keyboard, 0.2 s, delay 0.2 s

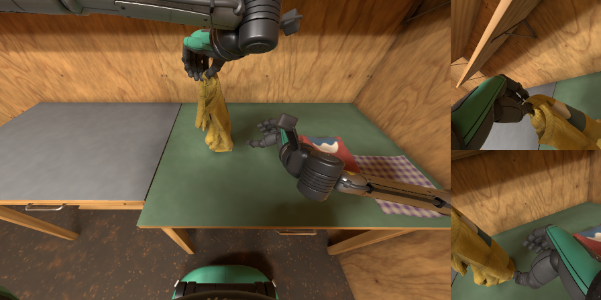R 90 294 332, -59 58 56, 59 -17 79, 52, tips 15 13 124, 21 80 125, 4 81 125, -12 81 122, -28 82 110. L -47 155 400, -25 90 35, 50 43 -75, 0, tips 17 -49 123, 21 -63 125, 4 -52 126, -13 -52 122, -28 -54 109. Base. Head 0 40. Camera 1294, 0 74 68, 100 0 0

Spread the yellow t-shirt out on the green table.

R> a18 f1 s1 i2 e4 j5
